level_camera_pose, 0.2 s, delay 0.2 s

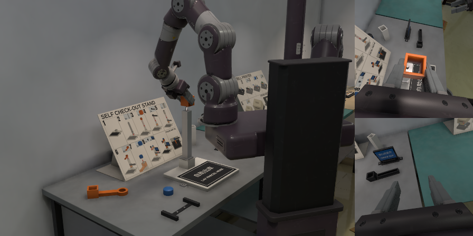R 538 493 1771, -61 58 55, 67 0 74, 62. L 35 355 1526, 48 67 57, 77 -1 -64, 40. Base. Camera 676, 0 27 96, 100 1 0
R635623693439558555567500574062 L509589632548567557577499436040 B500500500

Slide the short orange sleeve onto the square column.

L508594636547567557577500436030
